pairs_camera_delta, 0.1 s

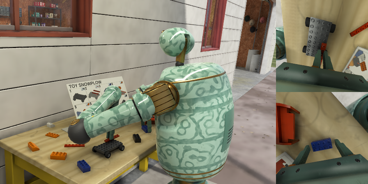R 47 201 1513, 8 94 32, 39 26 -88, 83. L -135 214 1267, -8 97 24, -80 -21 56, 9. Base. Camera 590, 8 -97 -25

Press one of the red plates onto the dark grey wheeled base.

R: position x=+0 y=+6 z=+2 rotation rx=+0.0 ry=+0.0 rz=+0.2 | L: position x=+0 y=+0 z=+0 grip=-9 | base forward=+0 left=+0 turn_left=+0.0
